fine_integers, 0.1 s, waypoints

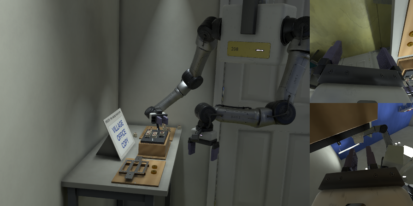R 95 -465 129, 49 87 -1, -87 49 0, 26. L 449 -2 139, 0 0 -100, 0 -100 0, 94. Base. Camera 1644 666 612, -78 -60 -19, -62 79 3
9479,-46530,12909,-8243,14190,8177,2596,44882,-195,13850,31409,1,-4,9400,0,0,0

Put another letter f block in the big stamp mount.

9636,-46407,14909,-8709,14943,7886,3196,44875,-168,13946,31415,2,0,9400,0,3,4
